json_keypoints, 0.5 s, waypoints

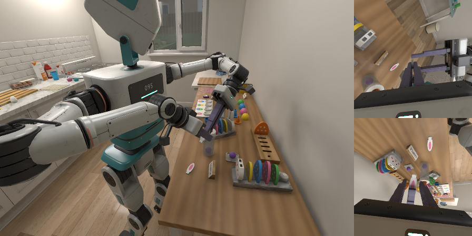R 401 8 221, 19 68 -71, -96 26 0, 44. L 408 33 234, -17 -68 -71, -19 -68 70, 7. Base. Camera 617 -485 591, -50 72 -48, 84 55 -4
{"right": {"points": [378.8, -74.5, 306.0, 432.2, -0.9, 221.4, 370.5, 15.9, 221.3]}, "left": {"points": [428.2, 115.3, 319.3, 405.4, 24.1, 243.6, 410.4, 42.4, 224.8]}, "base": [0.0, 0.0, 0.000]}

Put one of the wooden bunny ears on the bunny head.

{"right": {"points": [370.0, -84.7, 316.2, 421.7, -16.6, 226.1, 359.6, -1.4, 224.6]}, "left": {"points": [451.1, 122.2, 338.1, 429.7, 42.5, 250.3, 436.3, 56.8, 238.0]}}
